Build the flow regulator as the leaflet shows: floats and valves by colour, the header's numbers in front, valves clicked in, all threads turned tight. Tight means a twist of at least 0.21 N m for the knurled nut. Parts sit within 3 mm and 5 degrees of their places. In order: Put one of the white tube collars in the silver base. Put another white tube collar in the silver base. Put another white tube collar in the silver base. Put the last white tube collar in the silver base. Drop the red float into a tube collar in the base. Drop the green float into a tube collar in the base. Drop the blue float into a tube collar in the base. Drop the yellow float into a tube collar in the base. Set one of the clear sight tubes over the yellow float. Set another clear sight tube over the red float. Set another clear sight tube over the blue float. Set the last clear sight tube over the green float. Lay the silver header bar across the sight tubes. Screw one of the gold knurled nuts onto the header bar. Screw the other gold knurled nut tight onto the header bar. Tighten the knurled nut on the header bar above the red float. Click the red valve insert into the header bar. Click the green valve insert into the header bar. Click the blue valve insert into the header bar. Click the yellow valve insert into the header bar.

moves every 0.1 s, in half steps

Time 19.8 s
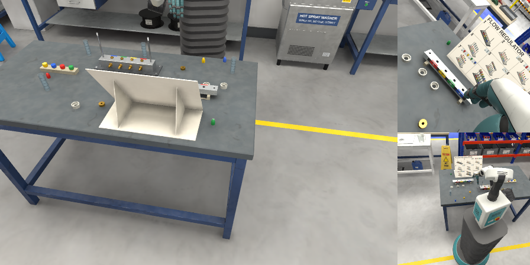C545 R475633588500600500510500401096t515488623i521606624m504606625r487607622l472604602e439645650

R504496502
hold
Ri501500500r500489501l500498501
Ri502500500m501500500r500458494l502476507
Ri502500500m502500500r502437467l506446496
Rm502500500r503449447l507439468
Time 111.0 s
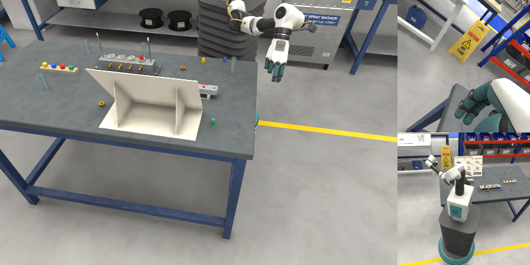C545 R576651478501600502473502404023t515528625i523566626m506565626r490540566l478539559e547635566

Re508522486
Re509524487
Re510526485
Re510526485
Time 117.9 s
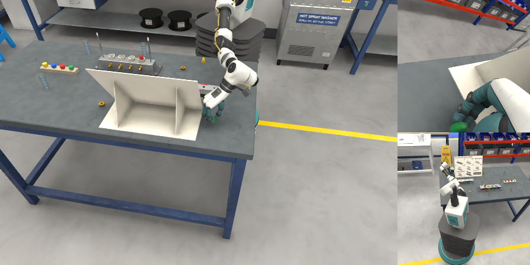C545 R515694463500600500410500457011t515533625i524558625m506559626r490540560l479539554e529661554

R499482506r500501497l500501498
R499494506r500501498l500501498
Rt500510497i499495499
Rm500494498r500501499l500501499
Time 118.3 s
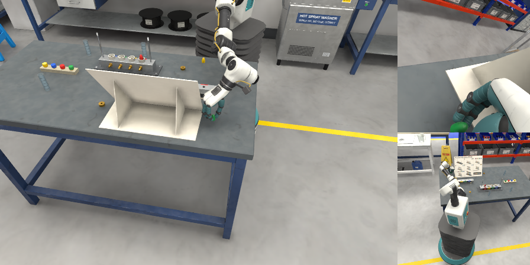C545 R515692463500600500410500457011t515533625i524559626m506560626r490541557l478541552e529661554

Rt500511497l500501499
Ri499495498r500501499
R501496507r499501499
hold
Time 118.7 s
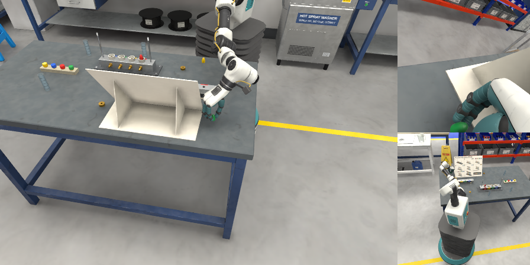C545 R515692463500600500410500457011t515533625i524558625m507560626r490542556l478542551e529661554

Rr500501499
hold
hold
R510482508500494500500
R522466510500488500500
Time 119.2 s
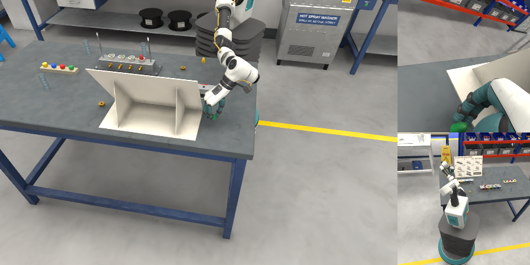C545 R517691463500600500411500455011t515533625i524558625m507560626r490543556l478542551e528661554

R539450512500478500500
R552444517500468500500
R557440517499464502500
R558442516499462502500
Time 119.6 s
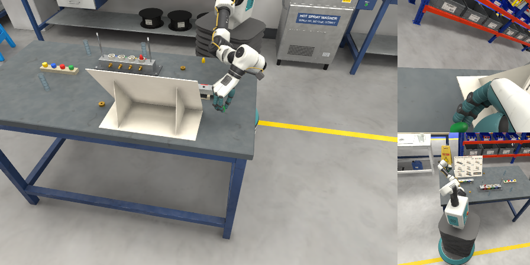C545 R526681465499600499422499438011t515533625i524558625m507560626r490543556l478542551e525662555

R556444515500462500500t501513496i499495498m499493497
R556446515500462500500
R552448513502462501500
R554448514500460500500
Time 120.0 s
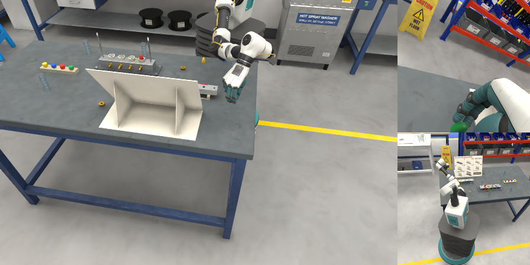C545 R537671467498600499441498419011t515533624i524558625m506560626r490543556l478542551e526662554

R554448514500460500500
R556448515500462500500
R559446514500464500500
R559446514500464500500
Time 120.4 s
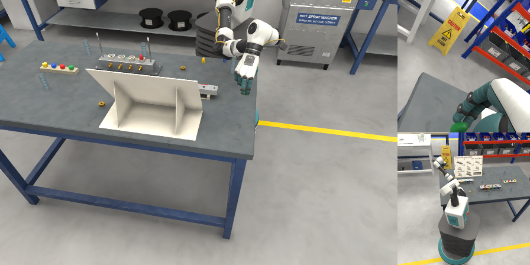C545 R549661469498600499463498407011t515533624i524558625m506560626r490543556l478542551e531660553

R548454512500472500500
R536466508498480499500
R519480506498488499500
hold
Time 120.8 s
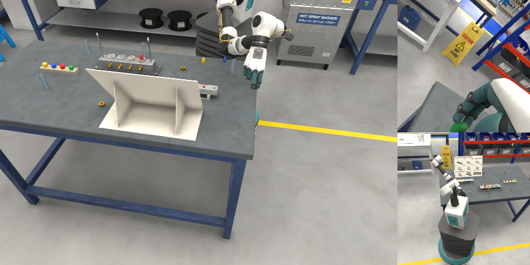C545 R555656470498600498475498403011t515533624i524558625m506560626r490543556l478542551e536659553

hold
hold
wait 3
R499496502
hold
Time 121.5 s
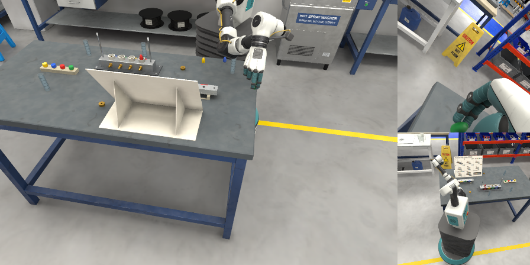C545 R555656470499600498476498403011t515533624i524558625m506560626r490543556l478542551e536658553

hold
hold
R500498504
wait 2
Rt500512496e495490504
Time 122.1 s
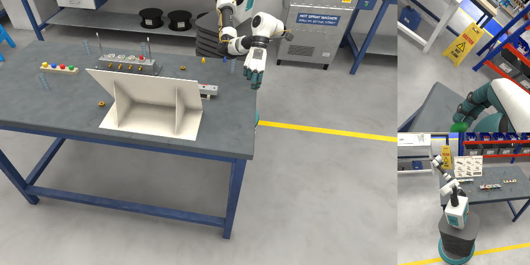C545 R555656470499600498476498403011t515533624i524558625m506560626r490543556l478542551e536659553

hold
R499496502e492482510
R500502504502500501500e490482510
Re487476511
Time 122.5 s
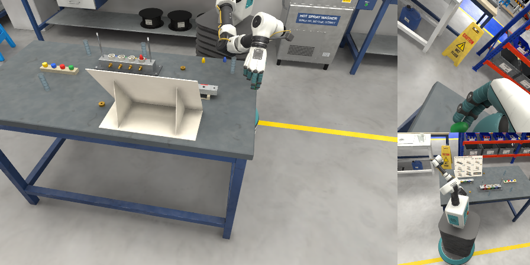C545 R555656470498600498476498403011t515533624i524558625m506560626r490543556l478542551e534656554

R500500504e486478513
Re486476513
Re486474513
Re486474513
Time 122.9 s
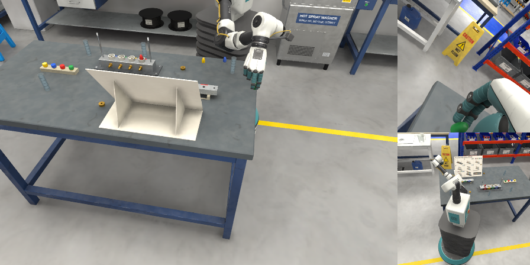C545 R555656470498600499476498403011t515533624i524558625m506560626r490543556l478542551e532651557

Re488474514
Re488472514
Re488470514
Re490468515
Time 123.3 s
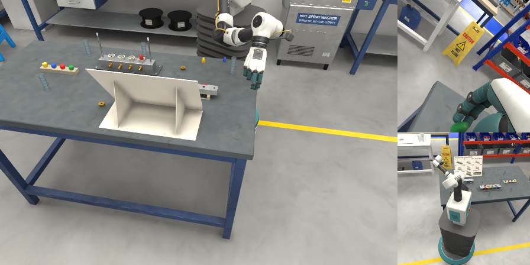C545 R555657470498600499476498403011t515533624i524558625m506560626r490543556l478542551e530646559

Re491468513
Re491468513
Re493468512
Re493468512
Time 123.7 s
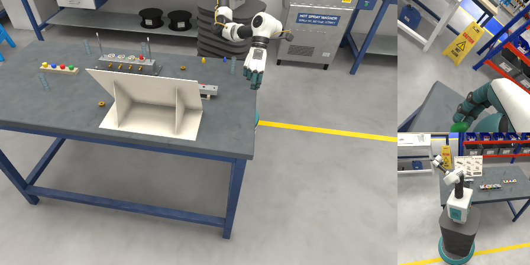C545 R555656470498600499476498403011t515533624i524558625m506560626r490543556l478542551e528640562

R501496503498500499500e496468511
Re496468511
R498494504e497466510
Re497470510
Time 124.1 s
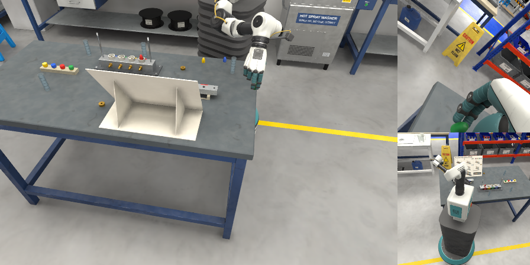C545 R555656470499600498476498403011t515533624i524558625m506560626r490543556l478542551e528634565

Re501474507
Re502480505
hold
Re502488501
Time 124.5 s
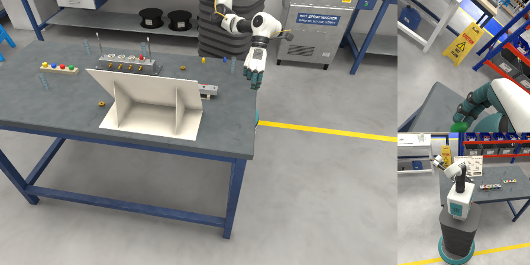C545 R555656470499600498476498403011t515533624i524558625m506560626r490543556l478542551e527630566

hold
hold
hold
hold
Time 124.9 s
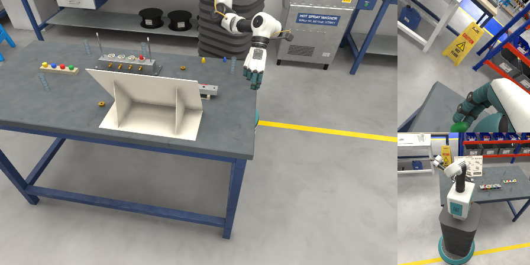C545 R555657470499600498476498403011t515533624i524558625m506560626r490543556l478542551e527629566

hold
hold
Ri499494498m500492496 B499500498
B495501491
B489502479
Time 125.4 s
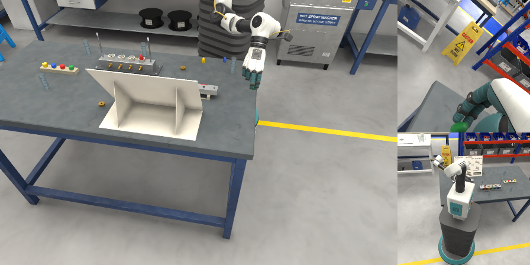C545 R553657470498600498475498403010t515533624i524558625m506559626r490543556l478542551e526629567

B483503467
B477504456
B471505447
B467506439
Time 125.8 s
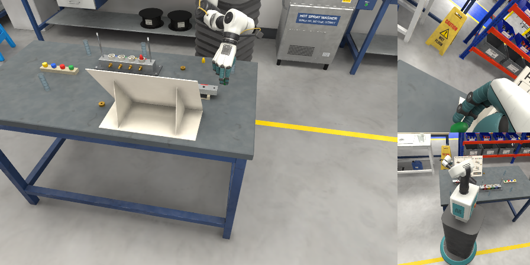C545 R521656479498600499463498407010t515533624i524558625m506559626r490543556l478542551e505629579

B464507431
B461508426
B459509422
B459509421
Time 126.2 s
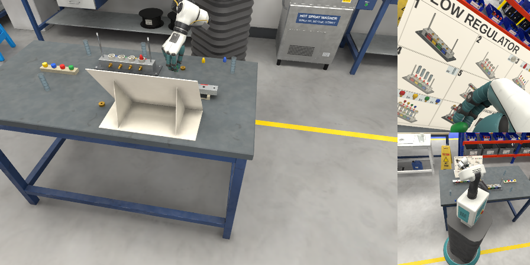C545 R468657504498600499444498417010t515533624i524558625m506559626r490543556l478542551e476629604

B459509422
B459508423
B462508428
B466507434
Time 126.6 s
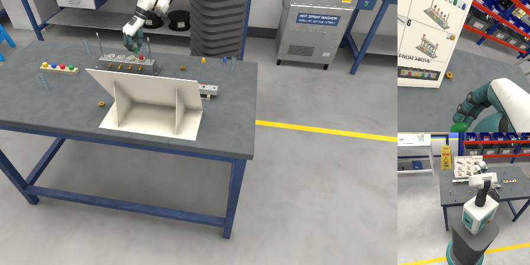C545 R421656542498600499426498432010t515533624i524558625m506559626r490543556l478542551e451629637

B469506440
B474505450
B479504460
B485503471
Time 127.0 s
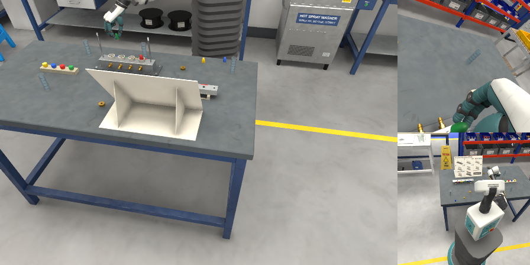C545 R396656570498600499418498444010t514533624i524558625m506559626r490543556l478542551e438629662

R502498496502500501500 B491501483
hold
hold
hold
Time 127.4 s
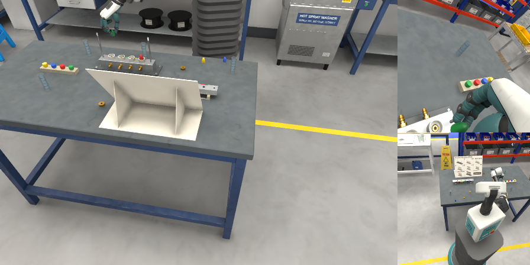C545 R389656579498600500415498447010t514533624i524558625m506559625r490543556l478542551e437629667

hold
hold
hold
R503494504
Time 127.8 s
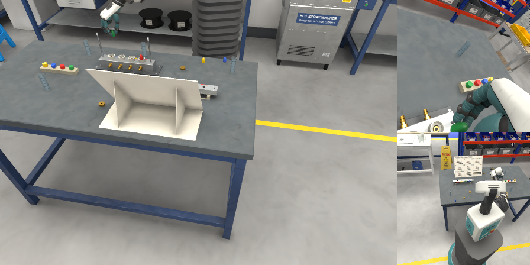C545 R390656579498600500415498447010t515533624i524558625m506559625r490543556l478542551e436629667

hold
hold
hold
hold
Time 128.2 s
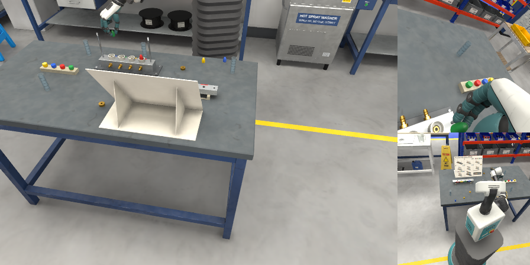C545 R390656579498600500415498447010t515533624i524558625m506559625r490543556l478542551e437629667

R514510496500492500500
R526524489500482500500
R536542481500472500500
R537550479499464502500
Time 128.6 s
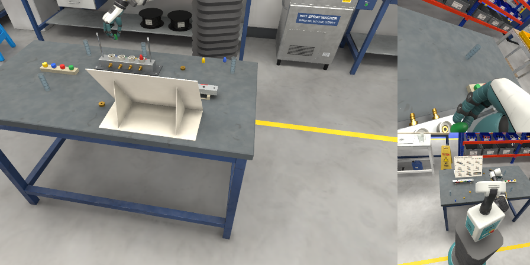C545 R394661576498600500421498438010t515533624i524558625m506559625r490543556l478542551e438631667

R527566483499460502500
R518578492497460501500m500493497
R508574498498468499500
R504558502498478499500
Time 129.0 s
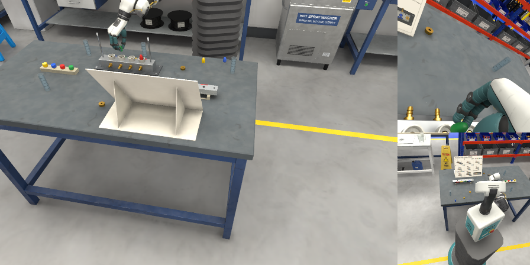C545 R397674573497600499438498422010t514533624i524558625m507559626r490543556l478542551e440635670

R502532501
R503510504499496502500
hold
R503494504
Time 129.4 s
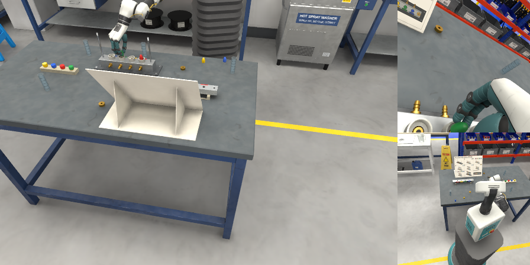C545 R397680573497600499443497418011t514533624i524558625m507559626r490543556l478542551e440636671

hold
R500496504
R497498505498500499500
R494500506
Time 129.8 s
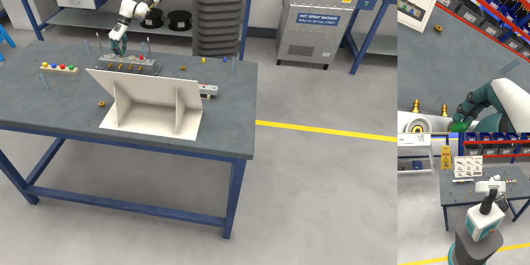C545 R397681574497600498444497418011t514533624i524558625m507559626r490543556l478542551e440636671

R496500507
R499504506
R501508503
R504512502
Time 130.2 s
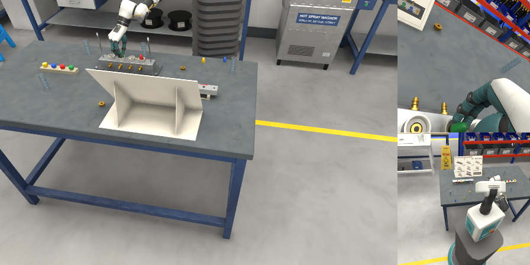C545 R396682574498600498443497418011t514533624i524558625m507559626r490543556l478542551e439636672

R504508502
R503504504
R501498503
hold
hold
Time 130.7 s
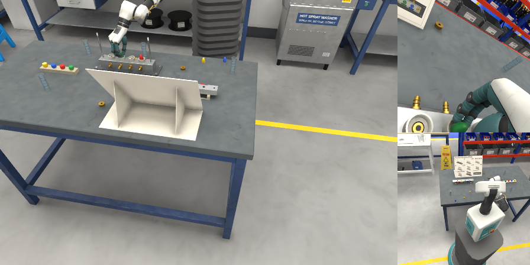C545 R396684574497600498443497418011t514533624i524558625m507559626r490543556l478542551e440636671

Rt501507498i499497499m500497498
Rt500501500i500500501m500499500
Rt500498500i500502500m500502500
Rt500496500i500504500m500504500
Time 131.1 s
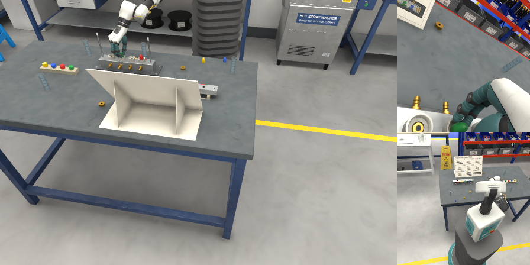C545 R396684574497600498443497418014t514531625i524559625m507561626r490543556l478542551e440636671

Rt500496500i500505500m500504500
Ri500504500
Rt500499500m500502500
Rm500502500
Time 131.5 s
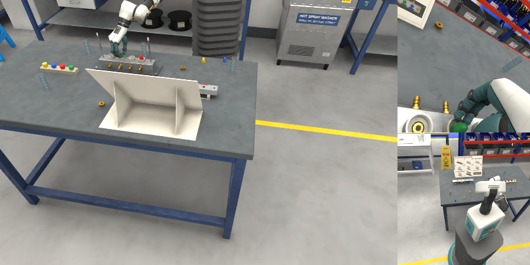C545 R396684574497600498443497418021t514528625i524563625m507564626r490543556l478542551e440636671

R503486504
R503466504
R504438505500494500500i500501500r500499502l500499502
R510414508502486501500t500501500r500499503l501498503
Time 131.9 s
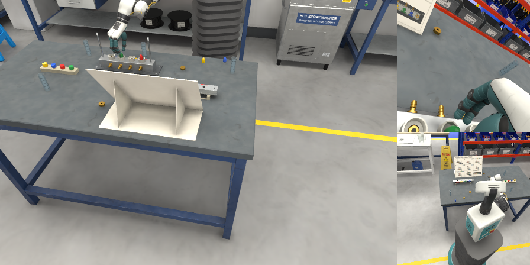C545 R396678574497600498444497417022t514528625i524564625m507565626r490542556l478542551e438635672

R524402515501476503500t501500500i500502500r500498507l501498506
R540398527501468503500i500501500r500499506l500499503
R560410535502462501500
R576428539504460502500r500500502l500500502
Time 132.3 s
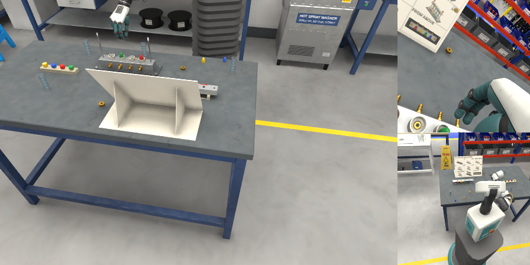C545 R405659579496600498465496406022t515528625i524565625m507565626r490541563l478540556e427629680

R589450537504458502500r500500502
R593470535502458501500
R593484530502458501500r500500502l500500502
R593496526501458503500
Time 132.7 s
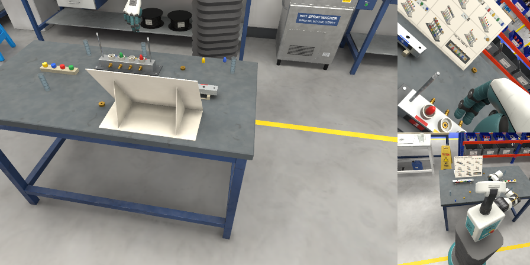C545 R422653586494600498492497400022t515528625i524565625m507565626r490540565l478540559e418623689

R591502520501458503500
R591508518501458503500l501500501
R587512516502458501500
R586516513501458503500
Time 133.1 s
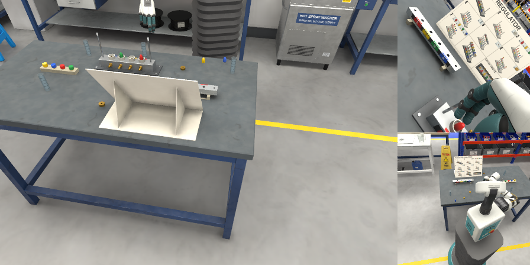C545 R439656589492600496521498402022t515528625i524565625m507565626r490540566l479539560e420627690

R585518512501458503500
R586520510499460502500
R582522508499460502500
R582524508498460504500
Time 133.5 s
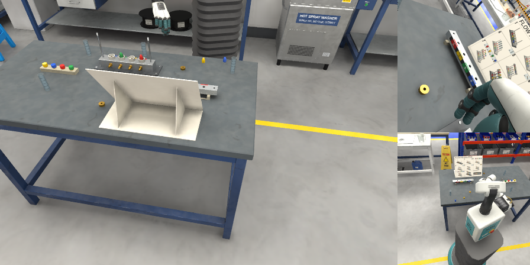C545 R455660591492599493547498412022t515528625i524565625m507565626r490540566l479539560e430637688

R580522507498458504500
R580524507498458504500
R581526506499458502500
R579526505499460502500
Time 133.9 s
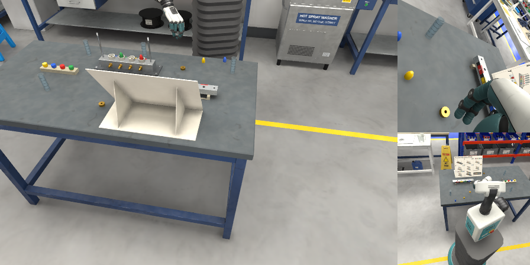C545 R469665591492599490567498426022t515528625i524565625m507565626r490540566l479539560e443647685

R581526506498460504500
R579528505498460504500
R581528506498460504500
R584528505497460501500
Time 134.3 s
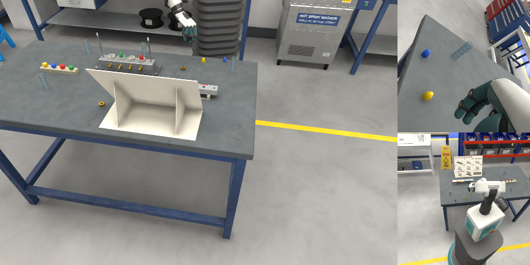C545 R485671592493599487585499447022t515528625i524565625m507565626r490540566l479539560e459653681

R586528506497460501500
R586532506497458501500
R588532505496458503500
R591532504496460503500
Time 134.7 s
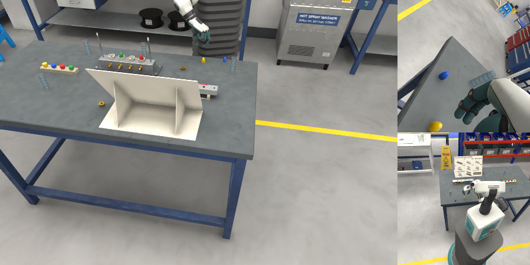C545 R502678593496599483596499474022t515528625i524565625m507565626r490540566l479539560e476656678

R594532503496460503500
R600536505497460501500
R602536506497460501500
R605536505496462500500
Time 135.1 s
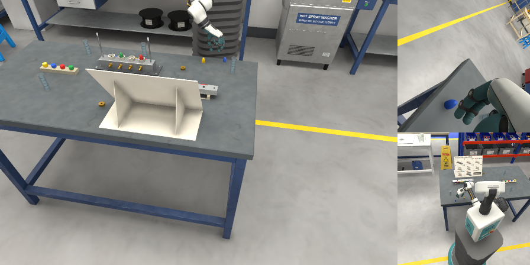C545 R524686593501598481600500504022t515528625i524565625m507565626r490540566l479539560e494655675

R591532504496468500500
R571526504498478499500
R541514504498488499500
R517504502498494499500
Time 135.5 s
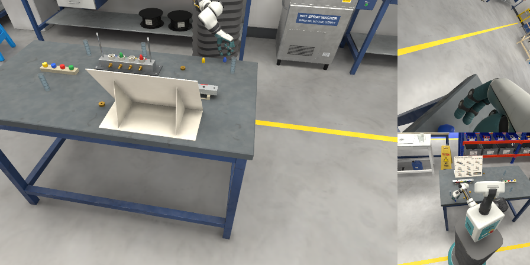C545 R536691593504598480598500518022t515528625i524565625m507565626r490540566l479539560e504652673

hold
R501496503
hold
R503500504
R502510501
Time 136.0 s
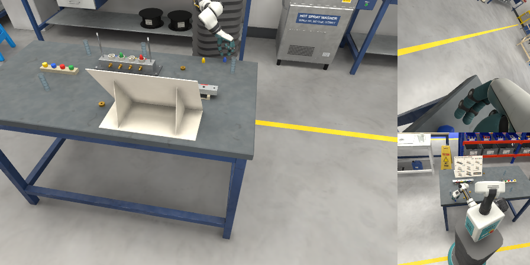C545 R536691593504598479598500519022t515528625i524565625m507565626r490540566l479539560e505652673

R501522498502500501500
R501528498
R501526498
R502518501
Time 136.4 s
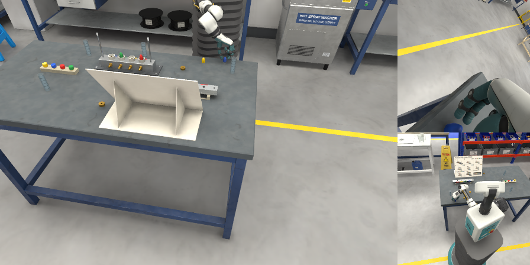C545 R536696593504598480598500519022t515528625i524565625m507565626r490540566l479539560e504651672

R501510503
hold
hold
hold
Rt500505500i500495500m499494500
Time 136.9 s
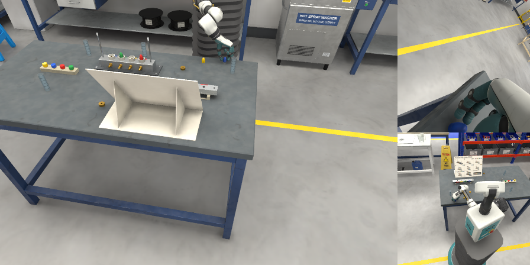C545 R536698593504598480598500519022t515528625i524565625m507565626r490540566l479539560e504652673

hold
Rt500505500i500495500m500494500
Rt500505500i500495500m500494500
Rt500500499i500495500m500499500
